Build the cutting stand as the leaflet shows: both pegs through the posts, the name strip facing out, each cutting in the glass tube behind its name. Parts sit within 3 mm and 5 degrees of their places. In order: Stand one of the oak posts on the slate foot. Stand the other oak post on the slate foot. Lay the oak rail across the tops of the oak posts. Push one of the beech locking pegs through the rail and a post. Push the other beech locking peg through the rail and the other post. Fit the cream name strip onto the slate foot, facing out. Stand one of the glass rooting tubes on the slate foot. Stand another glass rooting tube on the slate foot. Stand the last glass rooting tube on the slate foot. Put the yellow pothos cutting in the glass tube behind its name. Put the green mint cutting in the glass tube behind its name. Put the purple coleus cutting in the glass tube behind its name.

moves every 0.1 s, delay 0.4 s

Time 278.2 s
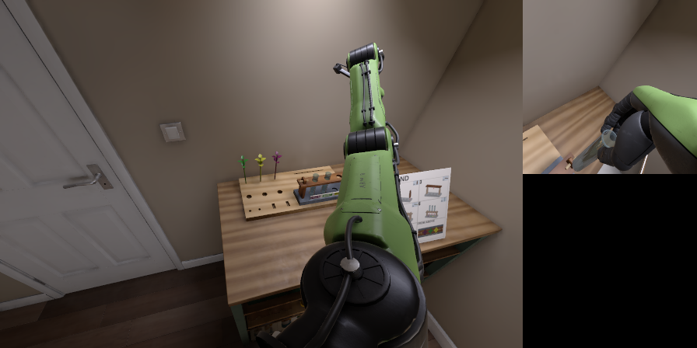C540 R593569421504600503586496551017t515528624i524560625m506561625r490543556e561557342 E451540

R500523499e500522500
R500524498e500522500
R500523498e500522500
R499522498e500522500
R499522499e500522500
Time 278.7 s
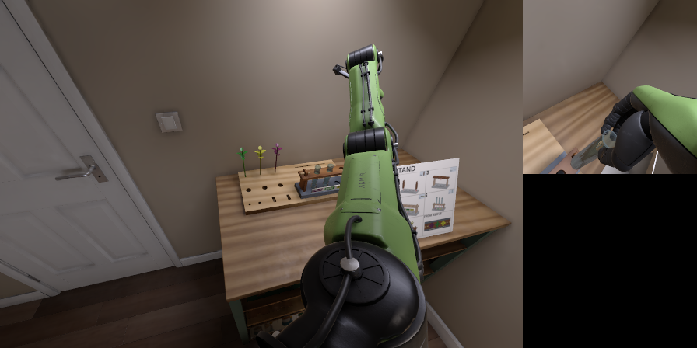C540 R593571421503600502586496551017t514528624i524560625m506561625r490543556e560558342 E451540

R500523499e500522500
R500523499e500522500
R500523498e500522500
R500523498e500522500
R499522499e500522500
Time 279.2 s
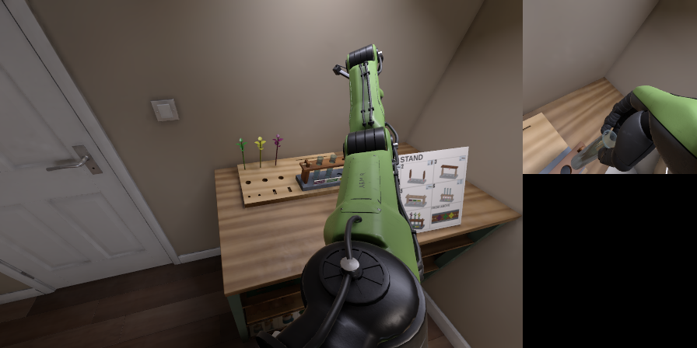C540 R593570421503600502586496551017t514528624i524560625m506561625r490543556e561557342 E451540

R499519499e500522500
R499514499e501518500
R500507499e501510500
hold
hold
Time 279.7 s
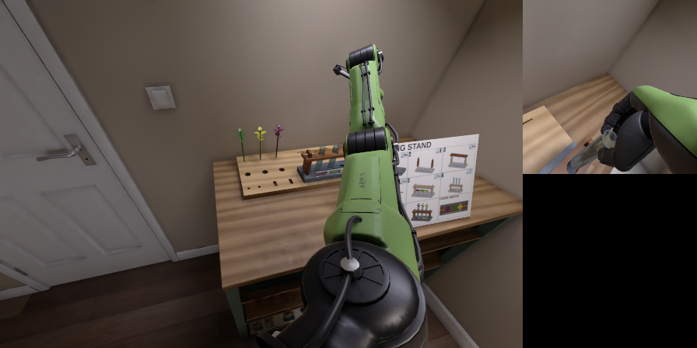C540 R593570421503600502586496551017t514528624i524560625m506561625r490543556e561558342 E451540

hold
hold
R500501500499499499500
R499502500499498498500
R499503500499499498500
